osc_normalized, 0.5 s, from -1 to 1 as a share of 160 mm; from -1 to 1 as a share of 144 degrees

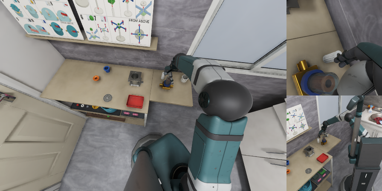R 367 534 122, 7 -30 -95, 22 93 -28, 96, tips 15 -13 123, 22 106 124, 4 106 126. Base. Head 61 64. Camera -30 228 739, 21 39 -90, 88 -48 0

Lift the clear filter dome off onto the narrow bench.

[0.017, -0.018, -0.054, 0.202, 0.093, -0.309, -1.00, 0.000, 0.000, 0.000, 0.000, 0.000, 0.000, 0.000, 0.000, 0.000, 0.000, 0.000, 0.000, 0.000, 0.000]
